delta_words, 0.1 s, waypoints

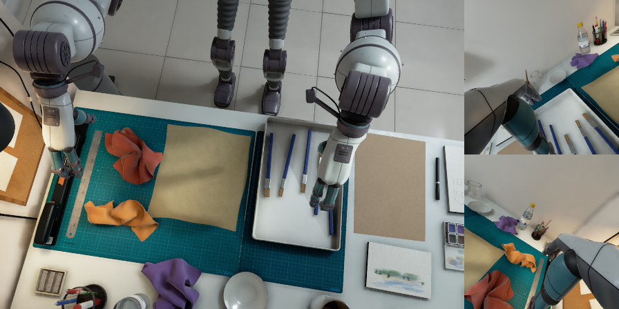R -364 812 271, 0 100 0, -16 0 -99, 119, tips 21 -14 152, 30 130 154, 6 130 155. L 226 834 200, 0 100 0, 16 0 99, 119, tips 21 14 152, 30 -130 154, 6 -130 154. Base. Camera 1038, 1 96 29, 100 -1 0

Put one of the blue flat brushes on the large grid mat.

R right 1 tipaway 0i500500500m500500500 L right 1 near 1 tipaway 0 B494471511
